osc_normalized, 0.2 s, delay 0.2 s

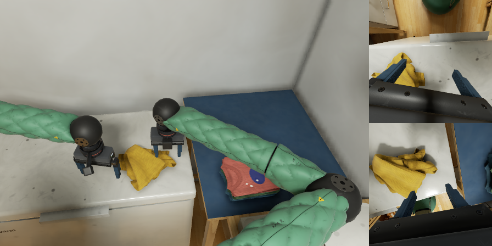R 669 -320 130, 0 0 -100, 0 -100 0, 70. L 585 -94 143, 0 0 -100, 17 98 0, 110. Camera 49 -334 945, 69 -5 -73, -4 -100 3

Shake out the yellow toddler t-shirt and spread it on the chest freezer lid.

[0.008, 0.004, -0.008, 0.000, 0.000, 0.001, -0.27, -0.003, 0.000, 0.002, 0.000, 0.000, 0.001, -1.00]
